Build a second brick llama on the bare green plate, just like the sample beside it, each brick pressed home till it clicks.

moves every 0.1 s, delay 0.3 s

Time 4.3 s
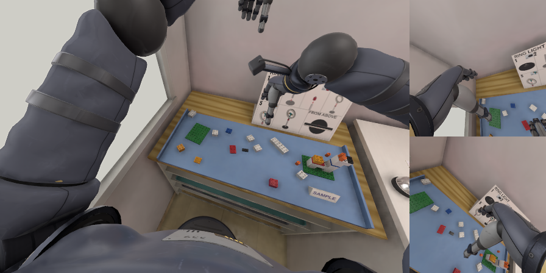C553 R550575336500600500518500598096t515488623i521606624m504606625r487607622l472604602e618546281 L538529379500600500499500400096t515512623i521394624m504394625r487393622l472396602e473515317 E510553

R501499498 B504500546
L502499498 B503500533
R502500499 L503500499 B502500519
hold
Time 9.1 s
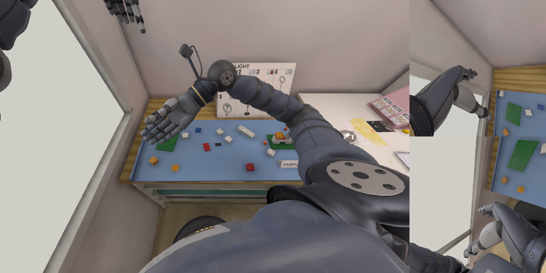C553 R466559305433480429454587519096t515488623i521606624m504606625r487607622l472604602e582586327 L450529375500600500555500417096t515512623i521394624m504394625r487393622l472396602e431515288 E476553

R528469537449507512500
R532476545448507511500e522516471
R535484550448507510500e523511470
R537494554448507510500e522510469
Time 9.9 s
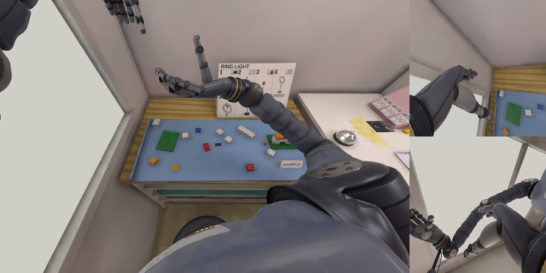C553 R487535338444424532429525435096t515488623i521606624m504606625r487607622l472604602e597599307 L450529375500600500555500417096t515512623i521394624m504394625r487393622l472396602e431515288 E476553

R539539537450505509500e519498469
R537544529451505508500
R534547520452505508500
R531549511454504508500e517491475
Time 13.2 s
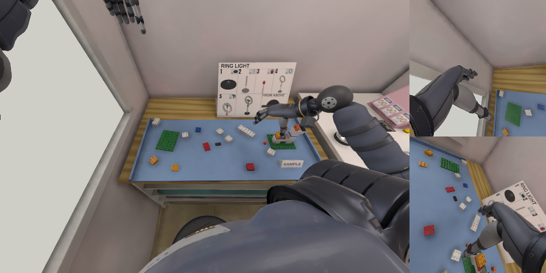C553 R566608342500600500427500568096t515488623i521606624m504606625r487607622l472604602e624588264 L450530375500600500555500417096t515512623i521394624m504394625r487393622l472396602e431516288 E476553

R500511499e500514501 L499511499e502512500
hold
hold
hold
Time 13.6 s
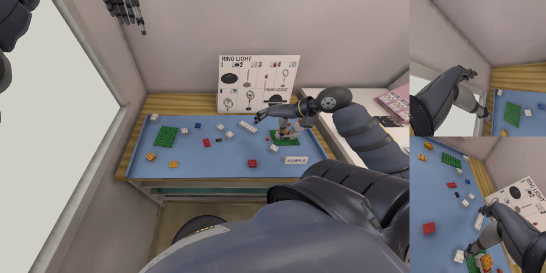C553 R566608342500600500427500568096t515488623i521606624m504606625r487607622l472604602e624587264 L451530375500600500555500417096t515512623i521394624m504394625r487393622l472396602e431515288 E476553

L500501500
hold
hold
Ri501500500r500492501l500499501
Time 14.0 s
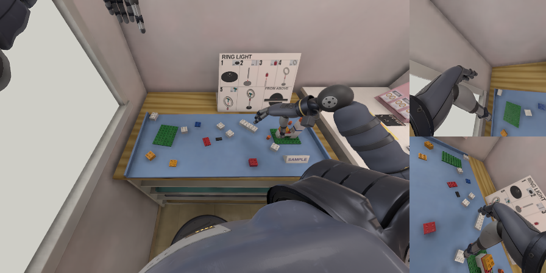C553 R566608343500600500427500568096t515488623i521606624m504606625r487607622l472604602e624586264 L450529375500600500555500417096t515512623i521394624m504394625r487393622l472396602e431515288 E476553

Ri502500500m501500500r500462496l502480507
Rm502500500r502437471l505448499
Ri502500500m502500500r502446450l507437471
Rr502473451l505458452
Rr501495472
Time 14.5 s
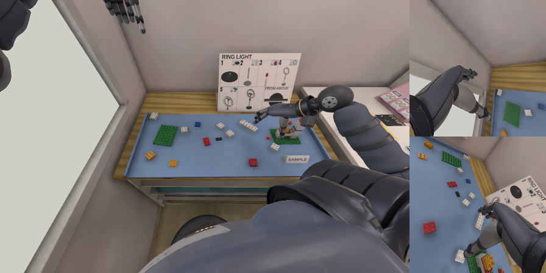C553 R566608342500600500427500568096t515488623i522605624m504606625r487582621l473592607e624586264 L450529375500600500555500417096t515512623i521394624m504394625r487393622l472396602e431515288 E476553

Rl500500484
Rl501500498
R501502500t500508501i500489501m500492500r500500499l501500497
R504505499500499499500t500512501i500485501m500488500
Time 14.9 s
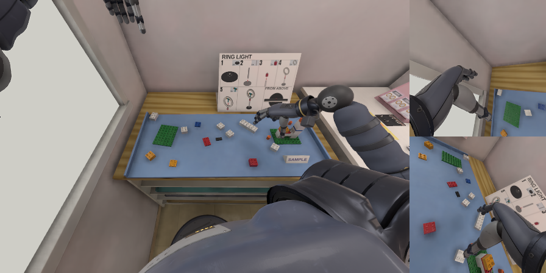C553 R566608342500600500427500568096t515488623i524605624m506606625r490540568l478539563e624586264 L450529375500600500555500417096t515512623i521394624m504394625r487393622l472396602e431515288 E476553

R507508498t500512501i500487500m500488500
R510511498500499500500t500512500i500489500m500488500
R513514498500499500500t500513500i500488500m500488500
R515517497500498500500t500513500i500487500m500488500
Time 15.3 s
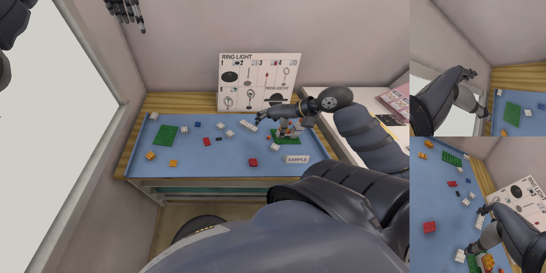C553 R567609342500600500427500568083t515497624i524593626m506597625r490540567l479539560e623587263 L450529375500600500555500417096t515512623i521394624m504394625r487393622l472396602e431515288 E476553

R518519496500498500500t500512500i500495500m500488500
R519521496500498500500t500504500i500496500m500495500
R518522497500498500500t500503500i500498500m500495500
R516521497500498500500t500498500i500499500m500499500
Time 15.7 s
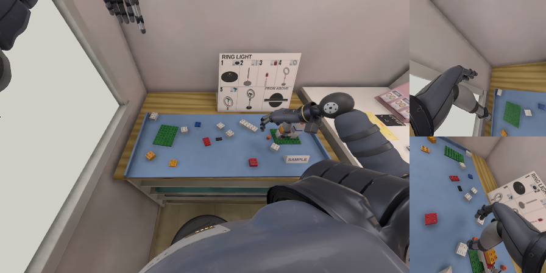C553 R573616341500600500425500566054t515512624i524579625m506583625r490540567l479539560e622590257 L450529375500600500555500417096t515512623i521394624m504394625r487393622l472396602e431515288 E476553

R514520498t500508499i499496499m500495499r500500498l500500499
R511519498500499499500t500502500i500499500m500499500r500500499l500501500
R507518498500499499500t500508499i500496499m500496499l500500499
R503516499t500499500i500501500m500501500r500500501l500500501
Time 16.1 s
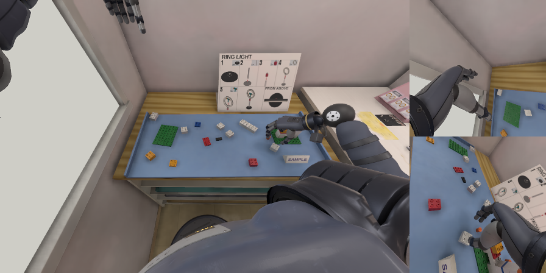C553 R581625340500600500423500564047t515515624i524577625m506577625r490540566l479539560e620593252 L450529375500600500555500417096t515512623i521394624m504394625r487393622l472396602e431515288 E476553

R501514500
R500512500i500502501
R500509500
R500506500
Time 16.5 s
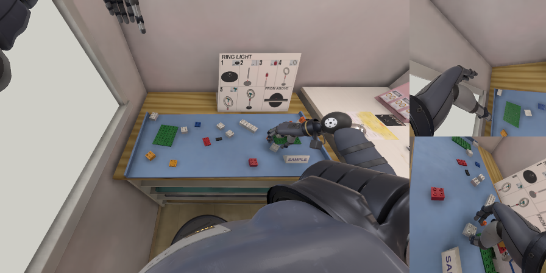C553 R583632339501600500423501563039t515520624i523574625m506575625r490540566l479539559e619594250 L450529375500600500555500417096t515512623i521394624m504394625r487393622l472396602e431515288 E476553

R500504500
hold
hold
hold
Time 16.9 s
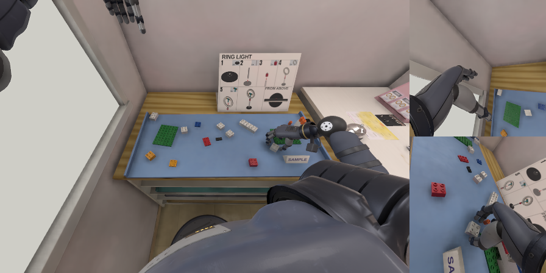C553 R583636339501600500423501563042t515518624i524576626m506576625r490540566l478539560e618595250 L450529375500600500555500417096t515512623i521394624m504394625r487393622l472396602e431515288 E476553

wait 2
R501500498500500501500t500505501i500494500m500496501
hold
R501500498t500505500i500494500m500495500
Rt500506500i500494500m500494500
Rt500506500i500494500m500494500
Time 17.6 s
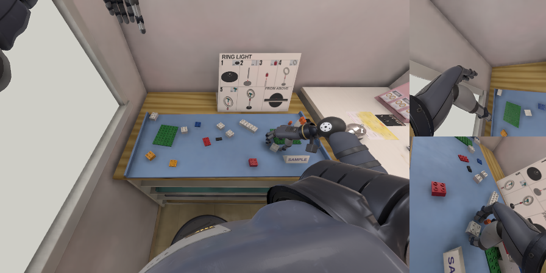C553 R584636339500600500423500563038t515520625i524573626m506574625r490540566l478539560e618595249 L450529375500600500555500417096t515512623i521394624m504394625r487393622l472396602e431515288 E476553

Rt500500499i500498500m500495500
Rt500504499i500497499m500498499
R500498500500499500500t501511497i499494498m500496498r500501498l500500498
R497491500t502519495i499492497m500494497r500500497l501500497
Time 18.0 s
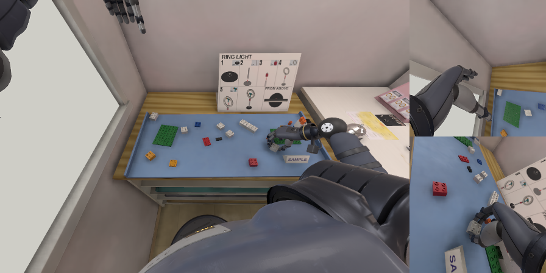C553 R584636339500600500423500563029t515524625i524568626m506568626r490540566l478539560e618595249 L450529375500600500555500417096t515512623i521394624m504394625r487393622l472396602e431515288 E476553

R491484501501499500500t502520495i499491498m500493497
R475483502500497500500r500500497l501501497
R460486503500496500500t501518496r500500497
R450490504500495500500i499490497m500492497r500500497l501500498e505494527
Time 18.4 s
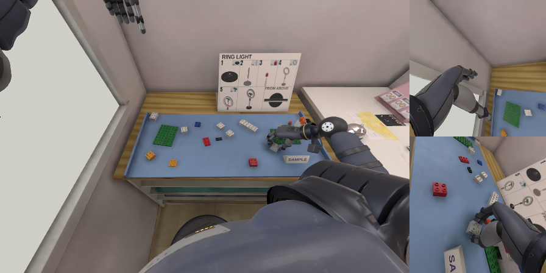C553 R583634339500600500422500563027t515525624i524567625m506567625r490540564l479539558e618595250 L450529375500600500555500417096t515512623i521394624m504394625r487393622l472396602e431515288 E476553

R445494505500494500500r500500497l500500498
R444496505500494500500
R443497505500494501500t502518495r500501497l500500498
R443498505500494501500
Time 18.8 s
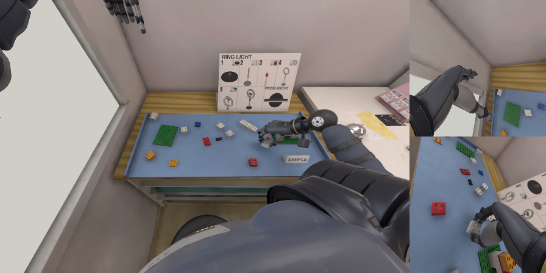C553 R565629340500600500418500558026t515526624i524567626m506568625r490540561l479540555e621592261 L450529375500600500555500417096t515512623i521394624m504394625r487393622l472396602e431515288 E476553

R443498505500494501500t503518495r500501498l500501498
R445498505500494501500e482506547
R446499505501494501500e471521541
R445499505501494501500r500501499l500501499e461530537
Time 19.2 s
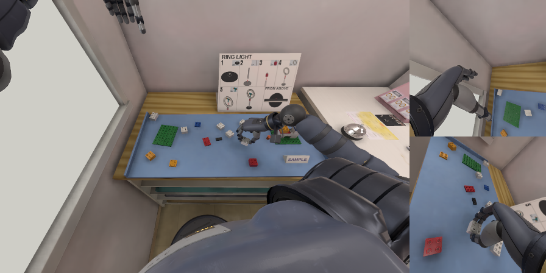C553 R541628343500600500413501550026t515526624i524566625m507568625r490541558l479540553e619589281 L450529375500600500555500417096t515512623i521394624m504394625r487393622l472396602e431515288 E476553

R443498505500494501500e453532535
R442497505500494501500e448529533
R443498505500494500500r499501499e447524530
R443498505500494500500e446519528
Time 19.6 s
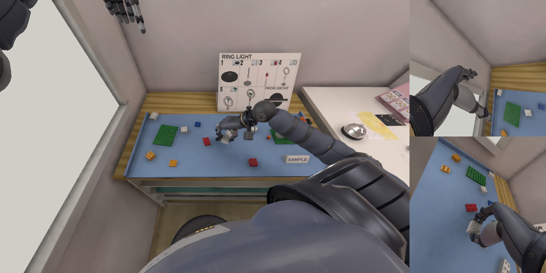C553 R518627345500600500409500542026t515526624i524567625m507568625r490541557l478541551e604599298 L450529375500600500555500417096t515512623i521394624m504394625r487393622l472396602e431515288 E476553

R443498505501494501500
R444498505501494501500
R444498505500494500500
R444498504500494500500
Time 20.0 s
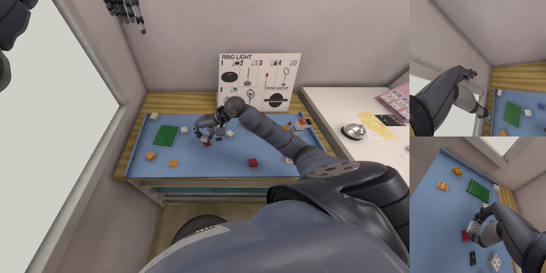C553 R493627347500600500406500533026t515526624i524567625m507568625r490542556l478541551e581608311 L450529375500600500555500417096t515512623i521394624m504394625r487393622l472396602e431515288 E476553

R445499505501494501500
R448502504500494501500
R453504504500495501500
R462507503501496501500
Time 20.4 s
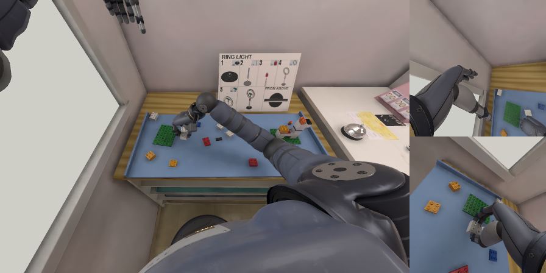C553 R469626349500600500403500525026t515526624i524567625m507568625r490542556l478541551e558608319 L450529375500600500555500417096t515512623i521394624m504394625r487393622l472396602e431515288 E476553

R472510503501497500500
R484511502
R494510501500500501500
R499507500
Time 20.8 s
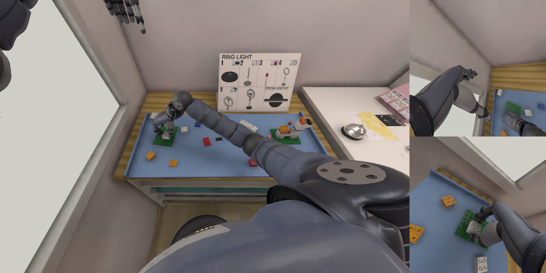C553 R451628351500600500402500518026t515526624i524567625m507568625r490542556l478542551e543606321 L451529375500600500555500417096t515512623i521394624m504394625r487393622l472396602e431515288 E476553

R500504499
hold
hold
R500500500
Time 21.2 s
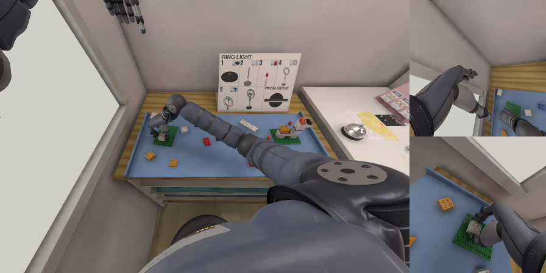C553 R448632351500600500401500517026t515526624i524567625m507568625r490542556l478542551e542607320 L450529375500600500555500417096t515512623i521394624m504394625r487393622l472396602e431515288 E476553

hold
hold
R501500500500501500500
R501502500500503500500
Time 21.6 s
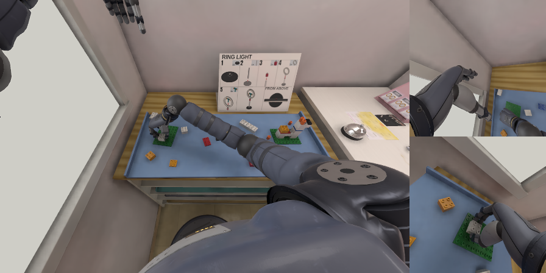C553 R448632351500600500401500517026t515526624i524567625m507568625r490542556l478542551e542607320 L450529375500600500555500417096t515512623i521394624m504394625r487393622l472396602e431515288 E476553

R500504500t504518495m499493498r500501500
R500505500
R500504500
hold
R500502500
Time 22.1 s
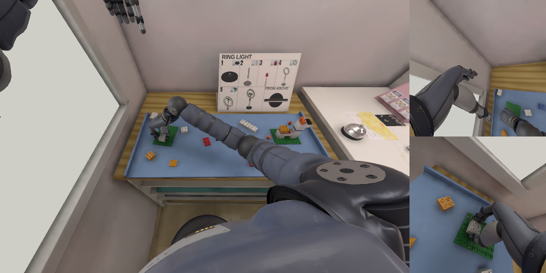C553 R448634351499600500402499520026t517526625i524567625m506567625r490543556l478542551e542608319 L450529375500600500555500417096t515512623i521394624m504394625r487393622l472396602e431515288 E476553

hold
Rt501518495
hold
Rt501521494i498488497m500492497
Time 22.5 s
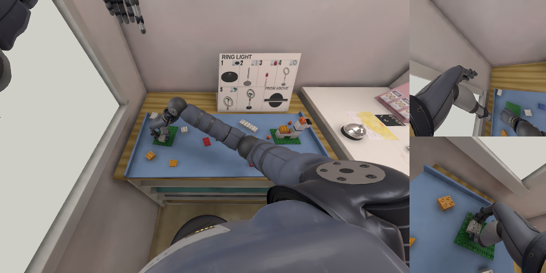C553 R448634351499600500402499520026t517526624i524567625m506567625r490543556l478542551e542608319 L450529375500600500555500417096t515512623i521394624m504394625r487393622l472396602e431515288 E476553

R501502501500497500500t502526491i497486496m500489496
R501502501500495500500i498485496
Rt502526491
R500503501
R501505500
R501508500
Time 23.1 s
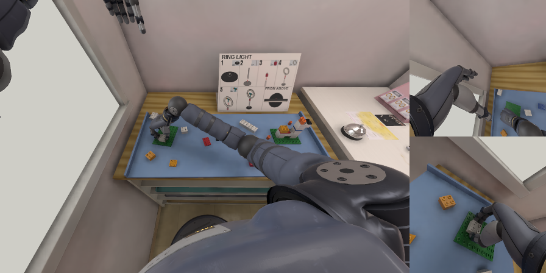C553 R448634352499600500401499515026t517527624i524567626m507567625r490543556l478542551e542608320 L450529375500600500555500417096t515512623i521394624m504394625r487393622l472396602e431515288 E476553

R501510500
R501510500
R501511500
hold
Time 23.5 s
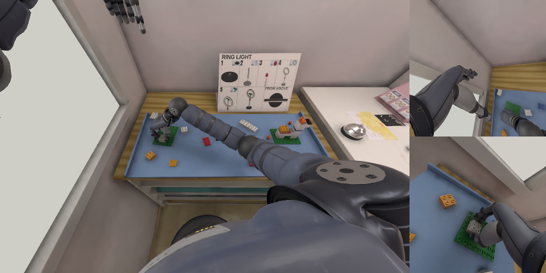C553 R448635352499600500401499515026t517527624i525567626m507567625r490543556l478542551e542608319 L450529375500600500555500417096t515512623i521394624m504394625r487393622l472396602e431515289 E476553

hold
R500506500500500499500t500520494i498489497m499492497
R500503500t500507498i499496499m500497499
R500503500t500499500i500501500m500501500
Rt500498500i500502500m500502500
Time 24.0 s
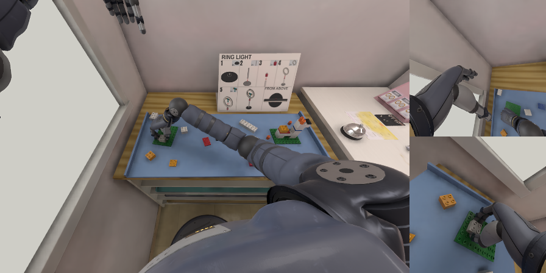C553 R448635352498600501401498515026t517526624i524567626m507567625r490543556l478542551e542608319 L450529375500600500555500417096t515512623i521394624m504394625r487393622l472396602e431515289 E476553

Rt500497500i500504500m500503500
R500500500t500497500i500504500m500504500
R500492500t500493500i500509500m500507500r500498503l500499504
R502482501t499495500m500505500r500499503l500499503
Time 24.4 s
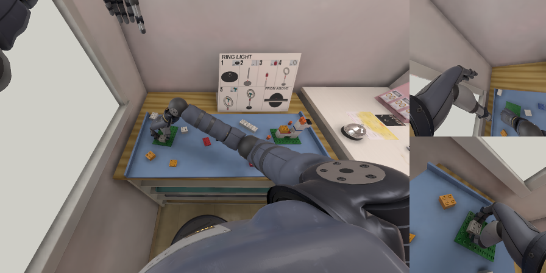C553 R448635352499600501401499515031t516523624i524569625m506569625r490543556l478542551e543608319 L450529375500600500555500417096t515512623i521394624m504394625r487393622l472396602e431515288 E476553

R513474504500503500500i500504500r500498507l501498506
R526472507500507500500i499500500r500500504l501500503
R540479511500511500500i499498500r500499503l500500503
R549489513500514500500r500500502l500500502
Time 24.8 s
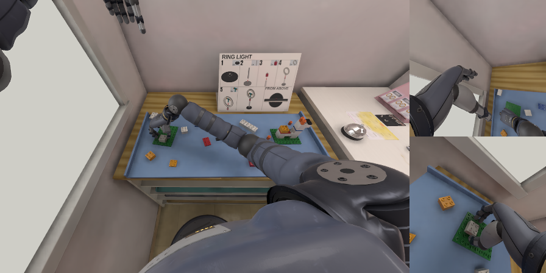C553 R450629352499600501401499517044t516518624i524578625m507576625r490542560l478540555e544606321 L451529375500600500555500417096t515512623i521394624m504394625r487393622l472396602e432515288 E476553

R552497515500515500500i500499500r500500502
R552501515500514499500r500500502
R552503515499514499500r500500502l501500501
R552503515499515499500
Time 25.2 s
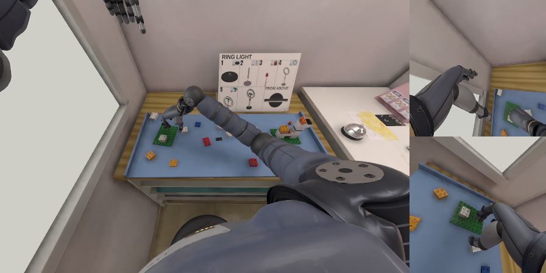C553 R469623358499600501406498535043t516518624i523576626m507576625r490541564l478540558e559607320 L450529375500600500555500417096t515512623i521394624m504394625r487393622l472396602e431515288 E476553

R552503515500515500500r500499501
R552504515500514500500l500499501
R552505515499514499500e534496484
R551506515499514499500e531496483
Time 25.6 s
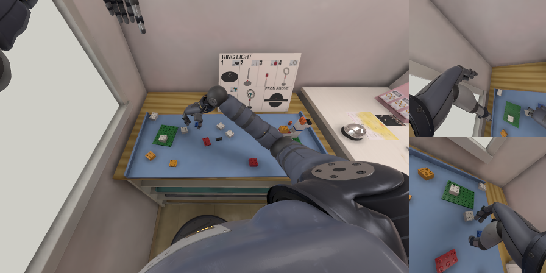C553 R492624364499600501416499555043t516518624i524576626m507576625r490541566l479540559e577606315 L450529375500600500555500417096t515512623i521394624m504394625r487393622l472396602e431515288 E476553

R546509514500513499500
R539512511500511499500
R527517508500508499500
R514521504500504500500
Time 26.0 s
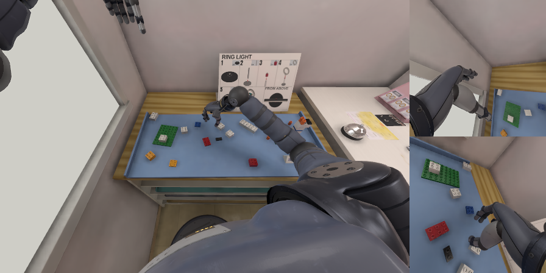C553 R513627370500600500429500571043t516518624i524576626m507576625r490540566l478539560e590604307 L450529375500600500555500417096t515512623i521394624m504394625r487393622l472396602e431515288 E476553

R505519501
R501514500
R500507500
R500503500
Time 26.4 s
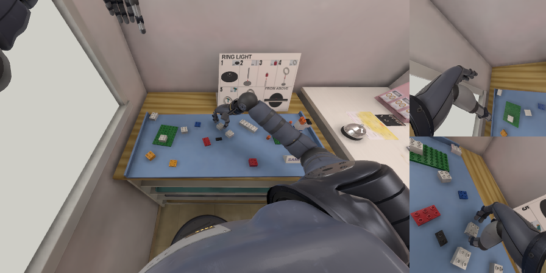C553 R521635372500600500435500576043t516518624i524576626m507576625r490540566l478539560e595605303 L450529375500600500555500417096t515512623i521394624m504394625r487393622l472396602e431515288 E476553

hold
hold
hold
R500499499t499505500i500495500m500496500
R501498499
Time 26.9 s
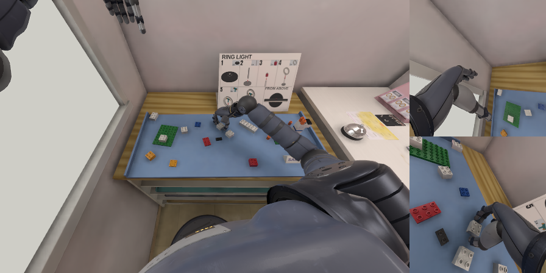C553 R521637373500600500435500576043t516518624i524576626m507576625r490540566l478539560e595605302 L450529375500600500555500417096t515512623i521394624m504394625r487393622l472396602e431515288 E476553

Ri500495500m500496500
Rt500503500i500495500m500496500
Rt500503500i500495500m500496500
Rt500503500i500494500m500496500
Rt500501500i500499499m500496500
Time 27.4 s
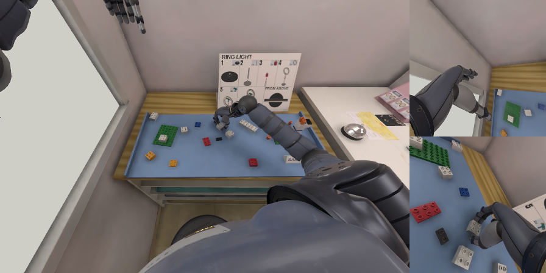C553 R521636372500600500435500576033t515522624i524570626m507571625r490540566l478539560e595605302 L450529375500600500555500417096t515512623i521394624m504394625r487393622l472396602e431515288 E476553

Rt500499500m500496500
Rt501504499i500497499m500499499
R499499500t501512498i499493499m500497499r500501498l501501498
R497492499t502518496i499491499m499495498r500500497
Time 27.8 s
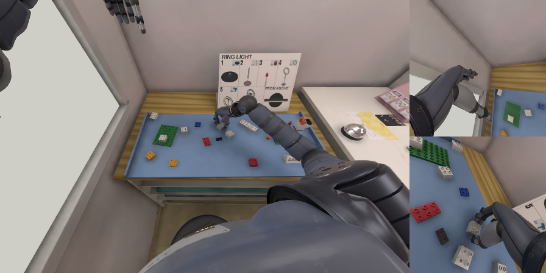C553 R521636372500600500434500576030t515522624i524567625m507567625r490540566l478539560e595605302 L450529375500600500555500417096t515512623i521394624m504394625r487393622l472396602e431515288 E476553

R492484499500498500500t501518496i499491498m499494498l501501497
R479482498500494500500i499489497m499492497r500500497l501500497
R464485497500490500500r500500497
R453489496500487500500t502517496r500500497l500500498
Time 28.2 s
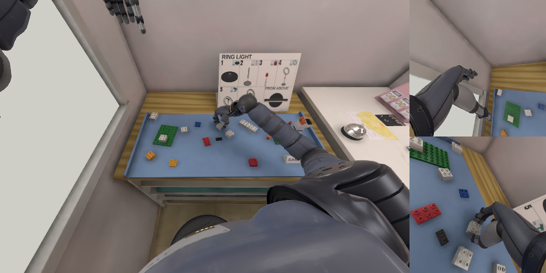C553 R520633372500600500434500575027t515525624i524566626m506567625r490540564l479540558e594604304 L450529375500600500555500417096t515512623i521394624m504394625r487393622l472396602e431515288 E476553

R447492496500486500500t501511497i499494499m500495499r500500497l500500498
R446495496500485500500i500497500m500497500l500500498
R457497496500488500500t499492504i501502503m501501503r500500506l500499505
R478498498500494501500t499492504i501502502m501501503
